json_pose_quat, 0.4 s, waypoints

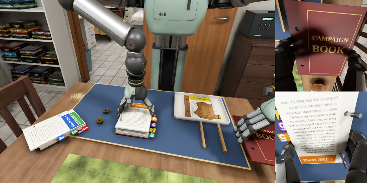R 476 -127 45, 1 0 -100, -2 -100 0, 126, tips 0 -76 144, 23 68 146, 0 68 146, -23 68 147. L 615 293 120, 0 -4 -100, 4 100 -4, 126, tips 0 79 144, 23 -72 146, 0 -71 146, -23 -72 146. Base. Camera 1013 -24 506, -83 -15 -54, -17 99 -1
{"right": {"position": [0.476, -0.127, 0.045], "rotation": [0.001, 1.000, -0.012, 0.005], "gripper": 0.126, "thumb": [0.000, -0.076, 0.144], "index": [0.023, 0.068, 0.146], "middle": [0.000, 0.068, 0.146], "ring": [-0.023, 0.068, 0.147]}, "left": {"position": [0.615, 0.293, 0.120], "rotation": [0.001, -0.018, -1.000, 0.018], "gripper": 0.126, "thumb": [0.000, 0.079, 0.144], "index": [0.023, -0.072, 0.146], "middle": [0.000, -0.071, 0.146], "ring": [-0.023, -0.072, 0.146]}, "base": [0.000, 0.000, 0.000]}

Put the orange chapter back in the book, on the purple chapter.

{"right": {"position": [0.476, -0.127, 0.046], "rotation": [0.001, 1.000, -0.012, 0.006], "thumb": [0.000, -0.077, 0.144], "ring": [-0.023, 0.069, 0.147]}, "left": {"gripper": 0.117, "thumb": [0.000, 0.058, 0.150], "index": [0.023, -0.063, 0.149], "middle": [0.000, -0.060, 0.149], "ring": [-0.023, -0.062, 0.149]}}
